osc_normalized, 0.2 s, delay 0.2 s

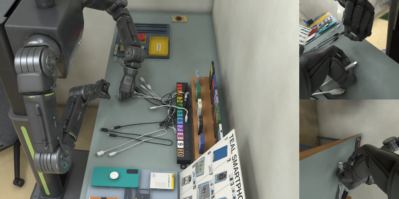R 213 72 45, 69 29 -67, -39 92 0, 0, tips 14 33 90, 17 43 91, 5 37 57, -8 35 51, -18 34 46. L 253 105 1, -24 1 -97, 0 100 1, 8, tips 15 -24 90, 15 -52 91, 6 -37 56, -8 -35 50, -18 -34 45. Base. Camera 492 -991 1109, -7 70 -71, 99 11 0

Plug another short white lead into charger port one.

[0.000, 0.000, 0.000, 0.000, 0.000, 0.000, 1.00, 0.000, 0.000, 0.000, 0.000, 0.000, 0.000, 0.000, 0.000, 0.000, 0.000, 0.000, 0.000, 0.000, 0.000, 0.000, -0.001, 0.002, 0.031, 0.000, 0.000, 0.000, 0.73, 0.000, 0.000, 0.000, 0.000, 0.000, 0.000, -0.003, 0.002, 0.008, 0.000, 0.001, 0.009, 0.000, 0.000, 0.000, 0.000, 0.000, 0.000]
